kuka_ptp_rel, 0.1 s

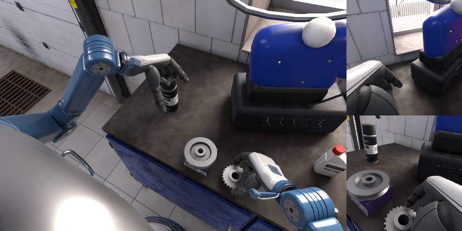R joints -12 59 -12 134 60 -50 27, 462 -212 913, -17 44 -88, 93 36 0, 52, tips 21 18 177, 21 121 178, 9 62 91, -14 58 82, -31 59 74. L joints 26 29 -23 142 38 -98 63, 557 78 1118, 0 -48 -88, -100 0 -1, 94, tips 21 12 176, 21 -144 178, 9 -62 105, -14 -57 94, -30 -55 85. Torso joints 466. Camera 156 -217 1673, 46 36 -81, 52 -85 -9

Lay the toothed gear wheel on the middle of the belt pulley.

R: PTP_REL {A1 2.99, A2 0.47, A3 -0.39, A4 1.13, A5 1.94, A6 -2.18, A7 0.83}
R: GRIP(36.6)
R: SET_middle({middle_x 0.0, middle_y 1.3, middle_z -0.6})
R: SET_ring({ring_x -0.2, ring_y 1.6, ring_z -1.3})
R: SET_little({little_x -0.2, little_y 0.7, little_z -0.9})
L: GRIP(93.2)
